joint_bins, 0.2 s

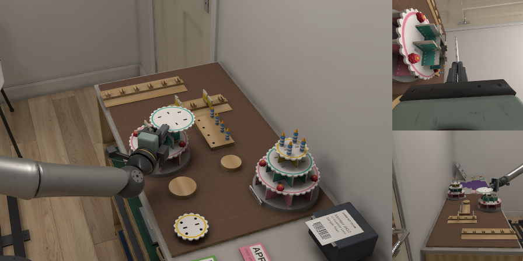R joints 81 79 61 98 39 44 -42, 596 -167 155, 66 75 -4, 3 3 100, 3. Torso joints 531. Base. Camera 268 -1200 1004, 30 73 -62, 93 -37 1

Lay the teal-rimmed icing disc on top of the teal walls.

138 134 128 144 128 124 116 0 128 128 128 128
